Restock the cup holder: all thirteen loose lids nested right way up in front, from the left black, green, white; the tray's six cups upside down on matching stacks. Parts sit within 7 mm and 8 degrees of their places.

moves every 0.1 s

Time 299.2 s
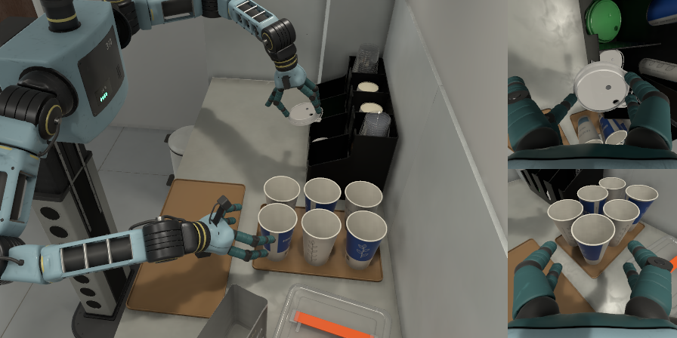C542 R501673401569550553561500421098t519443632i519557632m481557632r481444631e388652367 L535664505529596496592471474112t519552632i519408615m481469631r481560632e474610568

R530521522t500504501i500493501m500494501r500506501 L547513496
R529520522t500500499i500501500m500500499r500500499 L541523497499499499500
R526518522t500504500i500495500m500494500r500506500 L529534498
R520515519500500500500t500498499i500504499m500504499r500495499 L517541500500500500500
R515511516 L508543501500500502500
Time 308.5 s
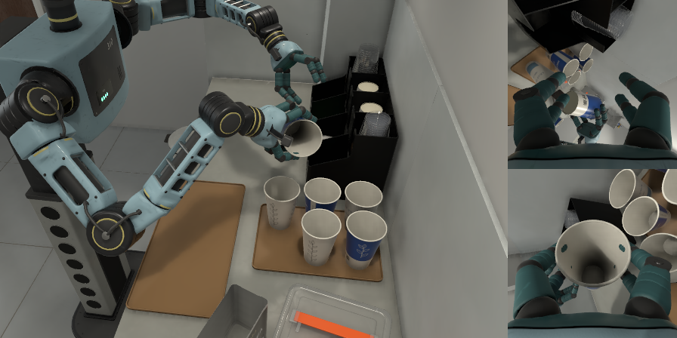C542 R529638442572554544456584468071t519458631i519545631m481542631r481459631e437657391 L537637485550549429564423491073t519544631i519456631m481456631r481544631e463618585

R513497540533530521500
R508498526522520514500t500505500i500494500m500495500r500503500
R503499513512511507500
R500499504
hold
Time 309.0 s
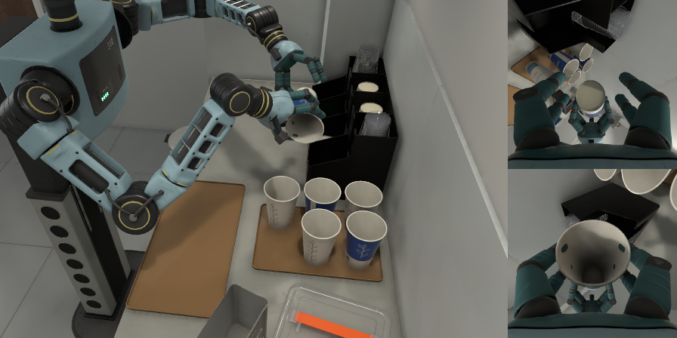C542 R533637453572556541436577508069t519459631i519544631m481541631r481460631e442658404 L537637485550549429564423491073t519544631i519456631m481456631r481544631e463618585

hold
hold
hold
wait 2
L498499498
hold
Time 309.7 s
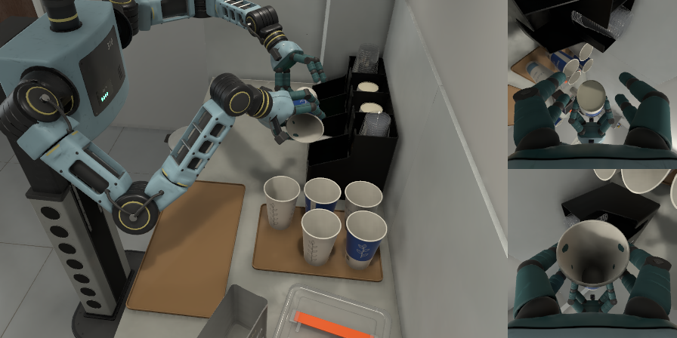C542 R533637453572555541437577508068t519459631i519543631m481540631r481461631e443658404 L537637485550549429564423491073t519544631i519456631m481456631r481544631e463618585

L498499498
hold
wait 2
L495499489501499500500e505495495
L492498479501497499500
L491498473
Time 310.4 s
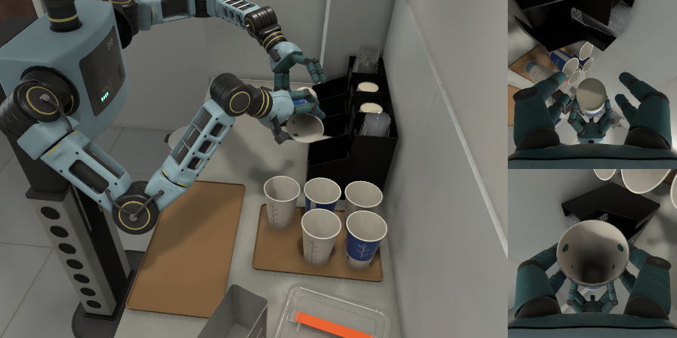C542 R533637453572556541437577508067t519459631i519543631m481540631r481461631e443658404 L536636482550550429564423492073t519544631i519456631m481456631r481544631e464617583

L492499473
L494500476
L495500479
L496500486
L497499492
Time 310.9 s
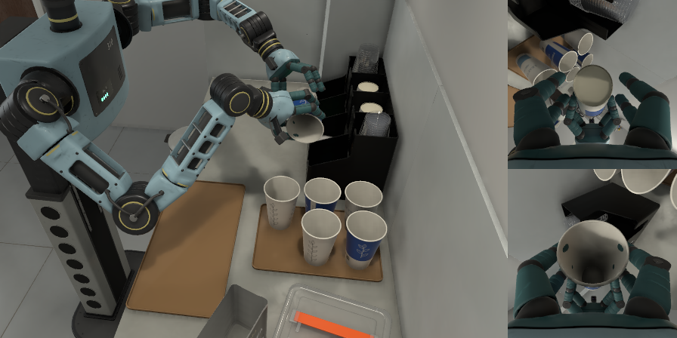C542 R533637452572556541437577508067t519460631i519543631m481540631r481461631e443658404 L534636473552550430563423492073t519544631i519456631m481456631r481544631e468617578

hold
hold
hold
Lt500494500i500506500m500506500r500495500
Lt500488500i500512500m500512500r500489500
Lt500488500i500512500m500512500r500489500
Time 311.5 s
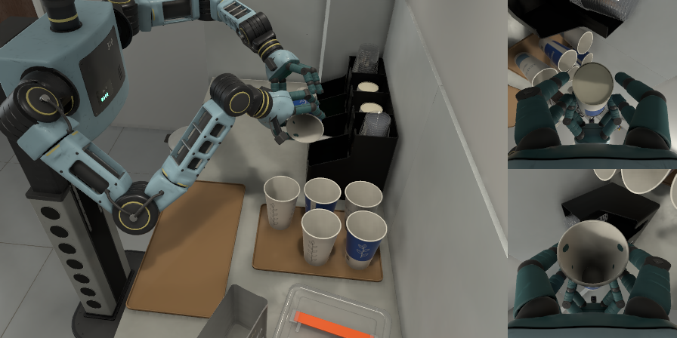C542 R533637452572555541437577508067t519460631i519543631m481540631r481461631e443658404 L534636472552550430563423492062t519539631i519461631m481461631r481540631e469617578

Lt500488500i500512500m500512500r500489500
Lt500495500i500505500m500505500r500495500
Lt500501500i500501500m500499500r500500499
Lt500497499i500505499m500506499r500494499
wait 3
Rt500501500i500498500m500499500
Rt500499500i500501500m500501500r500499500
Rt500497500i500503500m500503500r500497500
Rt500495500i500505500m500505500r500495500
Rt500490500i500510500m500510500r500488500
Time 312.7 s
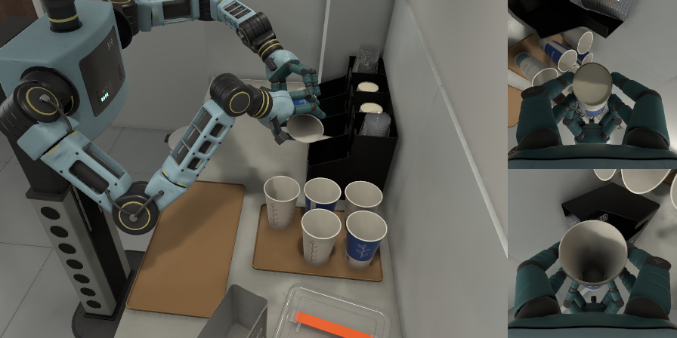C542 R533637452572555541437577508070t519458631i519544631m481542631r481459631e443658404 L534636472552550430563423492045t519531631i519469631m481468631r481532631e469617578

Rt500486500i500512500m500514500r500485500
hold
hold
hold
hold
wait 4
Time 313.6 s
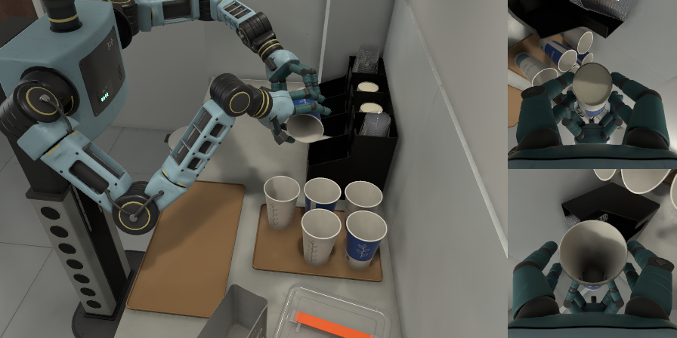C542 R533637452572555541437577508095t519444631i519556631m481555631r481445631e443658404 L534636472552550430563423492045t519531631i519469631m481468631r481532631e469617578

R493495496
R482487490500501501500
R469479482500500500500 L500497508506501496500
R458475476499499500500 L503491523516503488500
R456485474491493495500 L506485542528507480500
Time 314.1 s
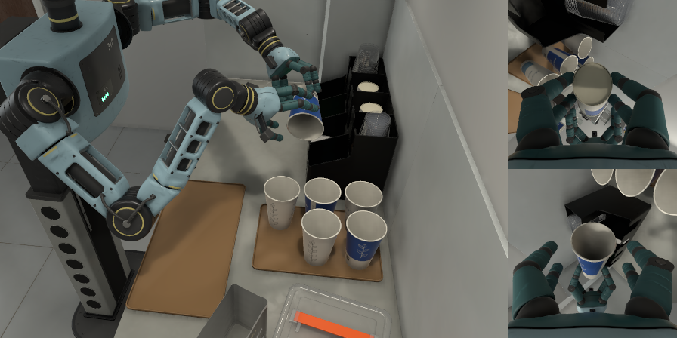C542 R525632448573555541437577508096t519444631i519556631m481555631r481445631e441659401 L534636475553551433560421487045t519531631i519469631m481468631r481532631e468616579

R462505476478484487500 L509480557538510474500
R471526479466475480500e459509460 L512477567545513472500
R477541481459470476500e450508457 L513476572550515472500
R479548481456468474500e444503457 L514475573553517475500
R480551482455467474500e442497457 L515475572555518478500
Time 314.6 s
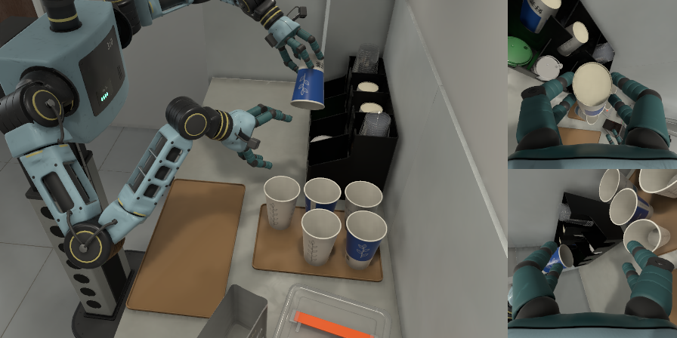C542 R514641439574554540463583457096t519444631i519556631m481555631r481445631e425661385 L540628501565562457523430433045t519530631i519469631m481468631r481532631e461607587

R480552482454467474500 L521477566554518482500
R480552482454468474500 L531480557550517485500
R480552482454468474500 L545486543542514489500
R481552482454469474500 L560491527530510492500
R482549484458471475500 L571495512520507493500e530491461
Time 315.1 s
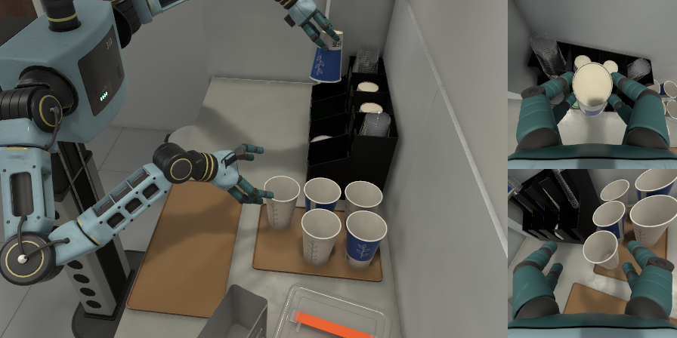C542 R506664431577551539523534409096t519444631i519556631m481555631r481445631e403654369 L557621523572568484492485401045t519530631i519469631m481468631r481532631e462601585

R484542486463475479500 L576499502514505494500
R487531490473481484500 L572500498511503494500
R492518494484489491500 L562501496509503494500
L545500497507502495500
R497502500497498499500 L526500498
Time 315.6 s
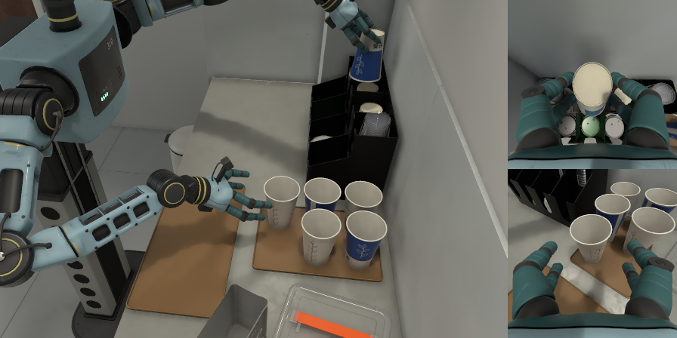C542 R502674428577550539545501411096t519444631i519556631m481555631r481445631e396647363 L583621522575566489487499401045t519530631i519469631m481468631r481532631e474600565

L511499500
hold
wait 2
L499500500
hold
hold
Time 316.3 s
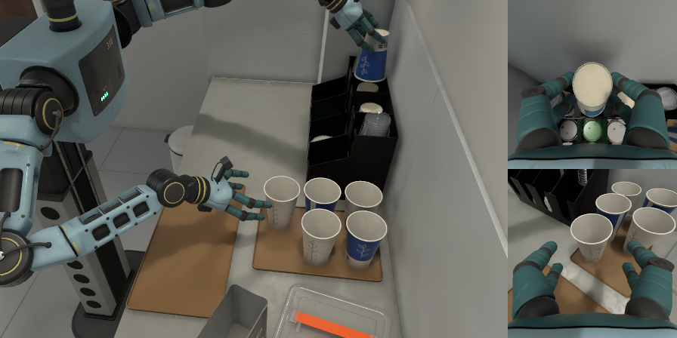C542 R502674428577550539545500411096t519444631i519556631m481555631r481445631e396646363 L585621522576564490487500401045t519530631i519469631m481468631r481532631e476600562

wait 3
L499499501
hold
L499499501
hold
hold
R510507505 L498504500
R521514511 L497511500
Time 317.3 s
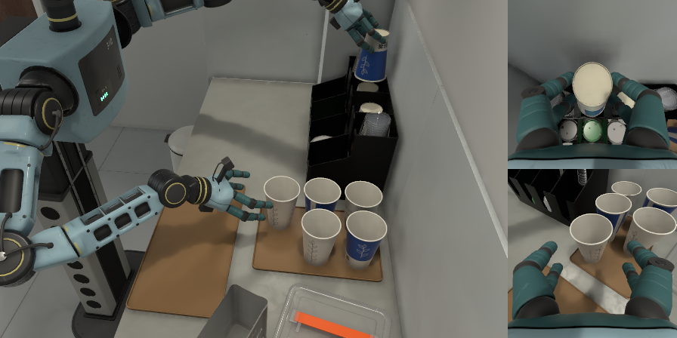C542 R504675429577550539545500411096t519444631i519556631m481555631r481445631e396647364 L585621522576564490487500401045t519530631i519469631m481468631r481532631e476600562

R529519516 L497521501
R531520519 L499529501499500500500
R530520518 L499535501
R528519517 L499540501
R523516514 L500543500
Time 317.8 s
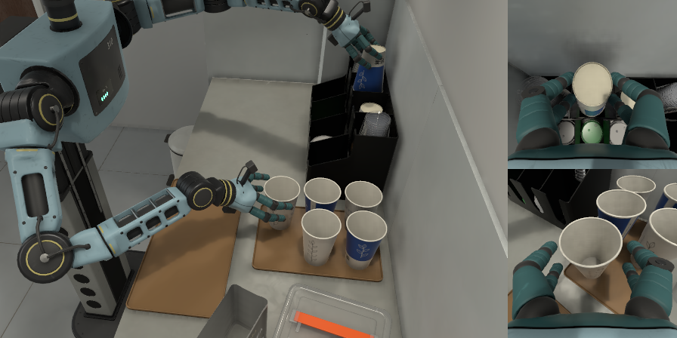C542 R516683435577550540545500411096t519444631i519556631m481555631r481445631e407658373 L585634522576564490487500401045t519530631i519469631m481468631r481532631e475605564

R518512511 L500544500
R510507507 L500539500
L499531500
R500501502 L499520500
hold
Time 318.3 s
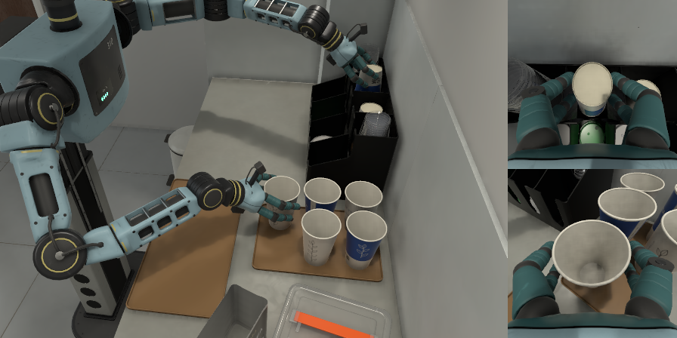C542 R520685437577550539545500411096t519444631i519556631m481555631r481445631e411661377 L586647522576564489487500401045t519530631i519469631m481468631r481532631e476611564

R499500500
hold
hold
Rt500506500i500494500m500495500r500505500 Lt500498500i500503500m500504500r500497500
Rt500512500i500488500m500489500r500511500 Lt500499500i500501500m500502500r500499500
Rt500512500i500488500m500489500r500511500 Lt500501500i500499500m500499500r500501500
